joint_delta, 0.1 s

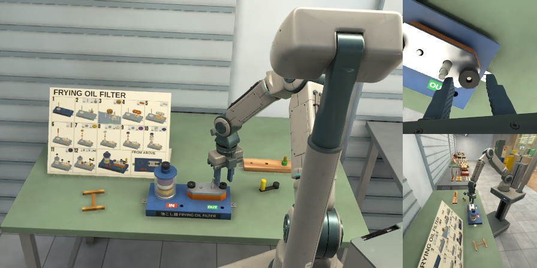R joints 28 45 32 107 -36 39 -162, 553 -37 99, -1 0 -100, 10 -99 0, 40. Torso joints 599. Base. Camera -513 563 1060, 76 -36 -54, -41 -91 4

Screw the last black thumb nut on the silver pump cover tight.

R493515491502484486516500 B500500500
